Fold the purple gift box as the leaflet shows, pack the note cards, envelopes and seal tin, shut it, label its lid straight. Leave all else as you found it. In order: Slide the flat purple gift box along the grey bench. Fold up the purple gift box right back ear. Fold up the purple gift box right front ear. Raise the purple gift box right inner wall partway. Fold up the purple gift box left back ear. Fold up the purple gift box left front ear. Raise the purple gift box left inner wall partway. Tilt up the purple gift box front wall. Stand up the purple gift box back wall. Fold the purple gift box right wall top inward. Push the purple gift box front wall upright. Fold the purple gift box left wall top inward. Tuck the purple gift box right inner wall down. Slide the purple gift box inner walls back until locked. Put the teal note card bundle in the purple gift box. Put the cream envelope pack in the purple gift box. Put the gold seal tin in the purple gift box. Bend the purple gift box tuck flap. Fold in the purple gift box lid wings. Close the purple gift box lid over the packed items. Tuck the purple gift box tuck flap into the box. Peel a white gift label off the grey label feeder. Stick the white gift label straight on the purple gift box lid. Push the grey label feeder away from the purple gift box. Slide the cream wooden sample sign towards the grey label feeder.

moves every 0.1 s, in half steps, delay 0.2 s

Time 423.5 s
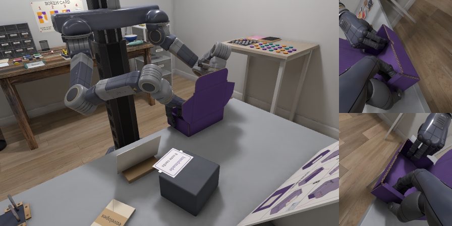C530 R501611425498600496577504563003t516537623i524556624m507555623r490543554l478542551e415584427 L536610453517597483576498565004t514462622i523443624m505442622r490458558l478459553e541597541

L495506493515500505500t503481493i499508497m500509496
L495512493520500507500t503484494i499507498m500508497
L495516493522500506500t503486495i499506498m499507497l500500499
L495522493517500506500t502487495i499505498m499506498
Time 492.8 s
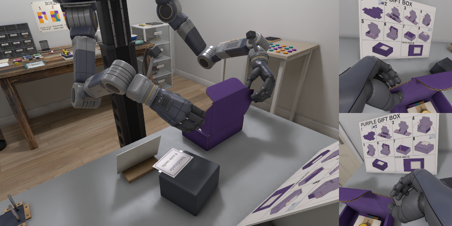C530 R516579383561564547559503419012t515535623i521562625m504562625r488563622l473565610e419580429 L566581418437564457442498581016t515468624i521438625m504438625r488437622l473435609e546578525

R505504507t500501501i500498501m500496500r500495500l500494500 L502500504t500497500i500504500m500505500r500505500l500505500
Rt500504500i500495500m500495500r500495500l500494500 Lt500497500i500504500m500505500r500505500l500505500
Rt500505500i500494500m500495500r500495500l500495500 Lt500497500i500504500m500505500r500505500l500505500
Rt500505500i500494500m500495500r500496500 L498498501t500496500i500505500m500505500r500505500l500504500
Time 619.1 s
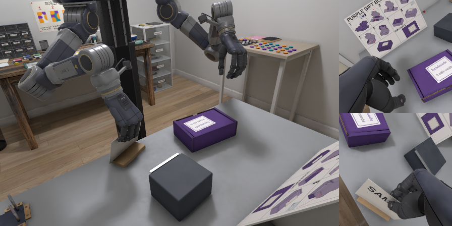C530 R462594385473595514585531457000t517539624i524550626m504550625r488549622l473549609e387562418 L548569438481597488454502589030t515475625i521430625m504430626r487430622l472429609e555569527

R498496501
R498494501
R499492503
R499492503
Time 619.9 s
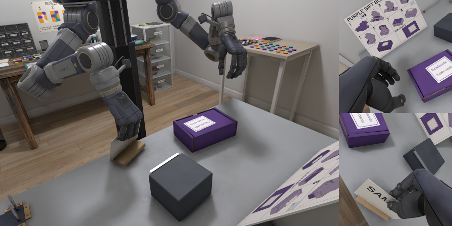C530 R462593385473595514585531457000t517539625i524550626m504550625r487549622l473549609e387562418 L548569438481597488454502589030t515475625i521430625m504430626r487430622l472429609e555569527

R507496491500506500500
R514494481500512500500
R518492475500516500500
R519494473500520500500
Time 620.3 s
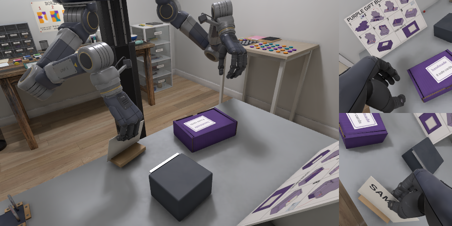C530 R464592383473595516583531453000t516540624i520552626m504550625r488547621l473549609e389561417 L548569438481597488454502589030t515475625i521430625m504430626r487430622l472429609e555569527

R518496471498522501500
R518498469498522501500
R520500468500522500500
R520500468500522500500
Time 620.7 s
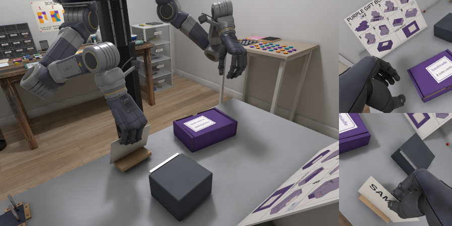C530 R467592377475595519575531442000t516540624i520552626m504550625r488547621l473549609e393559414 L548569438481597488454502589030t515475625i521430625m504430626r487430622l472429609e555569527

R520498470498524501500e526482483
R518498471497522499500r500499500
R513502480499516498500
R506504489500510500500
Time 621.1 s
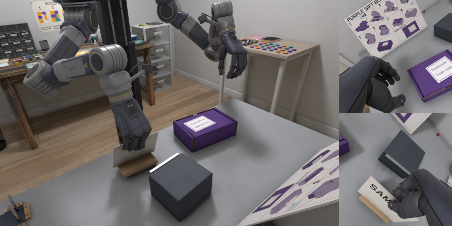C530 R472592370479595523564531430000t516540624i520552626m504550625r488547621l473549609e398557411 L548569438481597488454502589030t515475625i521430625m504430626r487430622l472429609e555569527

R503506497
R501508502r501497499
R499506503
hold
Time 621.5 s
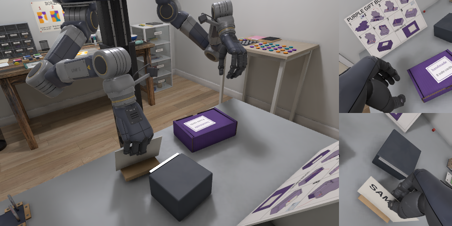C530 R474594367480595524559531426000t516540624i520552626m504550625r487548622l473549609e401556410 L548569438481597488454502589030t515475625i521430625m504430626r487430622l472429609e555569527

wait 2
Rt500510496i500492497m500498499r500499499 Lt500508500i500492500m500492500r500492500l500491500
Rt501500500i500499500m500499500r499500500 Lt500517500i500484500m500484500r500484500l500483500
Rt500498500i500501500m500502500r500502500l500502500 Lt500524500i500477500m500479500r500482501l500480498
Rt500498500i500503500m500503500r500503500l500503500 Lt500524500i500474500m500475500r500474500l501481495
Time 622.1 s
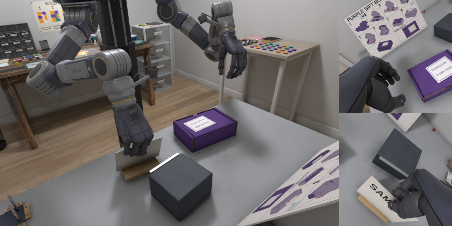C530 R474594367480595524559531426000t516539624i520552626m504550625r488547622l473549609e401556410 L548569438481597488454502589032t515477625i521429625m504429626r487429622l472427610e555569527

Rt500497500i500506501m500504500r501504500l500505500 Lt500522498i500481499m500478499r500477499l500485494
Rt500494499i500512500m500510500r501507499l500512500 Lm500485499l500489495
Rt499488499i500519499m500513500r500519501l500517500 Li500496498r500493499l499493496
Rt499492499i500514499m500511500r500516501l500512500 Ll500497498
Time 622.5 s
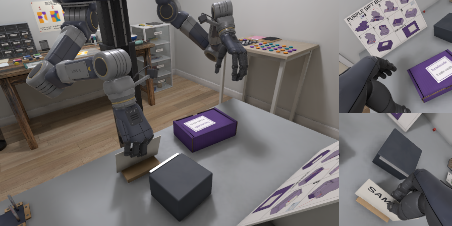C530 R474594367480595524559531426002t516536625i520552626m504553625r488550622l473552609e401556410 L548569438481597488454502589091t515505625i521398626m504401626r487400622l472402606e555569527

Rt499496500i500506499r499509500l500508500
Rr500502499
Rm500501500
Rr500501500
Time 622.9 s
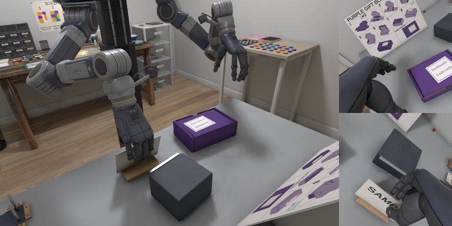C530 R474594367480595524559531426025t515527624i520568626m504566625r488566622l473568609e401556410 L548569438481597488454502589096t515512623i521399626m504394625r487393621l473398604e555569527

hold
hold
Ri501500500
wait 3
Rt500491500i500509500m500509500r500509500l500509500
R501494502t500487500i500513500m500513500r500511500l500512500
R504484498r500511500l500511500
R506468493r500506500
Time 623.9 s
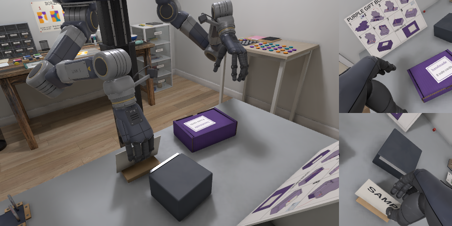C530 R474594367480595524559531426038t515520624i521574625m504573625r488574622l473576610e401556410 L548569438481597488454502589096t515512623i521399626m504394625r487393621l473398604e555569527

R507458491
R507456491
R499456492497500497500t500493500i500506500m500507500r500507500l500507500
R484452493493500494500t500485500i500515500m500515500r500516500l500512498
